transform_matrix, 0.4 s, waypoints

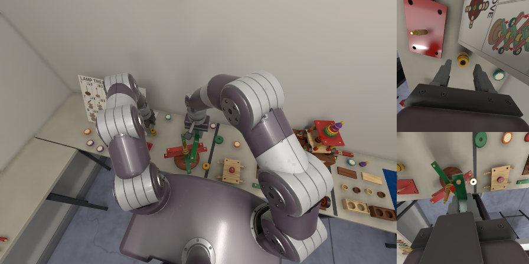R 359 114 270, 0 -1 -100, 7 -100 1, 21. L 435 421 85, 0 0 -100, 100 0 0, 53. Base. Camera 7 20 917, 49 13 -86, 25 -97 0
right matrix: 0.997 0.073 0.001 0.359 0.073 -0.997 -0.012 0.114 0.001 0.012 -1.000 0.270; gripper: 0.021
left matrix: -0.002 1.000 -0.002 0.435 1.000 0.002 -0.002 0.421 -0.002 -0.002 -1.000 0.085; gripper: 0.053
base: 0.000 0.000 0.000

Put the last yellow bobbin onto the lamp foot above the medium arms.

right matrix: 0.908 0.420 0.006 0.364 0.420 -0.908 -0.002 0.187 0.004 0.004 -1.000 0.260; gripper: 0.011
left matrix: -0.002 1.000 -0.003 0.435 1.000 0.002 -0.002 0.421 -0.002 -0.003 -1.000 0.085
